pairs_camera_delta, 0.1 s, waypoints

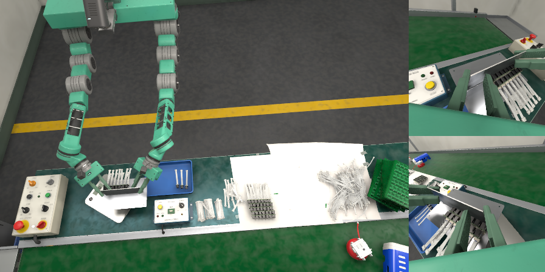R -423 250 1143, 62 77 14, -72 63 -30, 28. L -298 239 1145, -49 86 13, -81 -50 29, 28. Base. Camera 2018, -3 -47 -88

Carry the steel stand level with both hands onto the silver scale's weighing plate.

R: position x=+2 y=+2 z=-2 rotation rx=-0.1 ry=+1.0 rz=+1.5 grip=-28 | L: position x=+2 y=+1 z=-2 rotation rx=-0.3 ry=-0.8 rz=-2.3 grip=-28 | base forward=+0 left=-27 turn_left=+0.1
